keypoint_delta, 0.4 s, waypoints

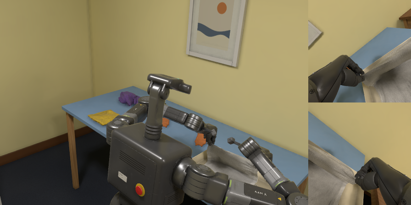R 506 789 1129, 18 97 18, 70 -25 67, 0, tips 15 39 124, 21 50 126, 4 48 124, -12 47 121, -28 49 109. L 325 788 1321, 18 97 18, -70 26 -67, 0, tips 15 -37 126, 22 -53 126, 4 -52 126, -13 -47 122, -28 -49 109. Base. Camera 1721, 1 40 92, 100 -3 0

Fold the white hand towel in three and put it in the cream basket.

R493505494501500500501500500t504530485i498482491m500493497r500500500l500500500 L494506493t503465483i498521491m501509496r500500500l500500500 B500500500
